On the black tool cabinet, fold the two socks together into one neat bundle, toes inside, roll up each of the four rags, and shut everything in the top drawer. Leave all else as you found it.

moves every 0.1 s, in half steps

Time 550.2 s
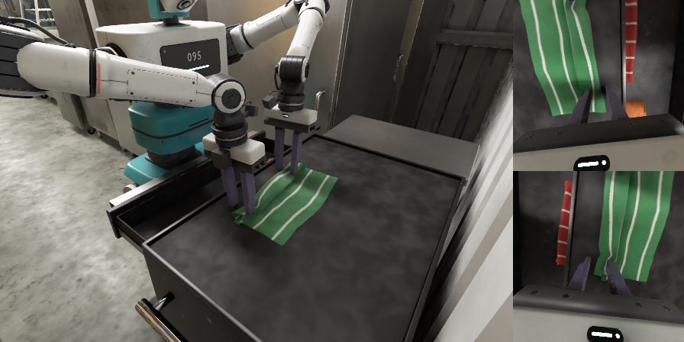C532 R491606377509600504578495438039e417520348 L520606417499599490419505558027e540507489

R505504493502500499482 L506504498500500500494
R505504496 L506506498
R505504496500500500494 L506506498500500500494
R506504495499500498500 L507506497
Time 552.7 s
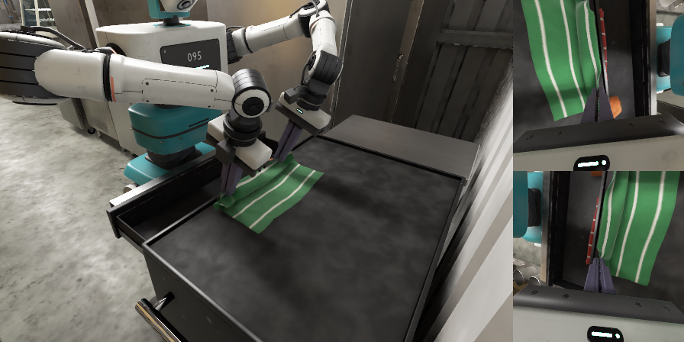C532 R482598384477592531572537442003e425523349 L515599422464592515427462558004e543518485

R508498494519500523500e554518516 L506498495520500522500
R516504487519500523500e563526521 L512504490520500525500
R523508481517500525500e572534529 L520506484519500523500
R531514475514500517500 L527512479514500517500
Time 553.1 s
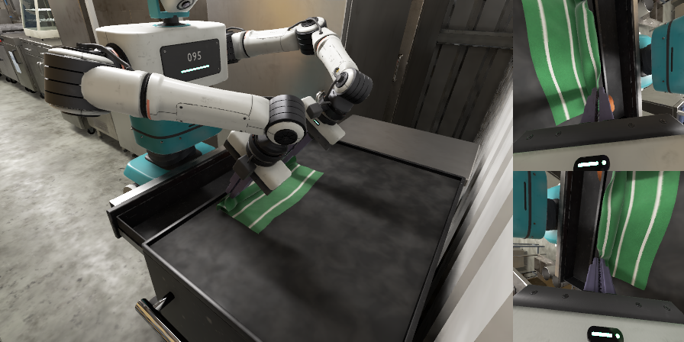C532 R486598381461581544563558449003e438529354 L518599420448581528436442551004e540529474

R533518471509500511500 L530516476509500511500
R530520473 L530518476
R527520479 L527518479
R516514487 L516512487
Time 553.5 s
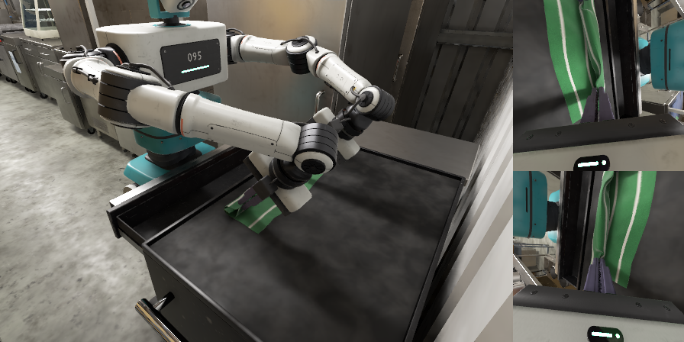C532 R493602376457576548560564452003e450537361 L524602415443576531440436548004e532539462

hold
R500500497 L503502500
hold
R500500500499500498500
